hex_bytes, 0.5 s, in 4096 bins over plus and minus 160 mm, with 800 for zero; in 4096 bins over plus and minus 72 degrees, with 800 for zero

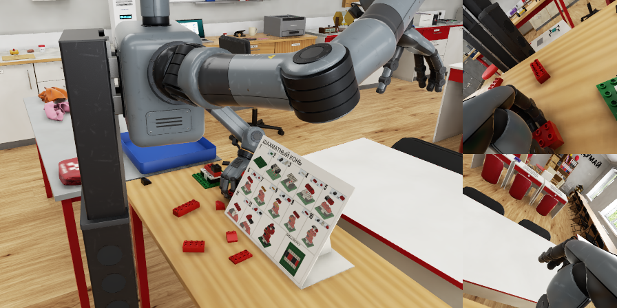R 382 227 888, 1 100 0, 95 -1 30, 96, tips 17 -13 122, 29 106 123, 6 107 125, -18 107 121. L 2 739 1320, 0 100 -1, 67 0 74, 29, tips 17 -21 124, 25 -66 125, 6 -67 125, -13 -40 67. Base. Camera 760, 0 40 91, 100 0 0

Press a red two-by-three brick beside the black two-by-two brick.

8008008008008008000008008008008008008008008008008008008008077F5762800800800E2082C68277D7FD8AF7BB8008927BA8007FF7C2800800800
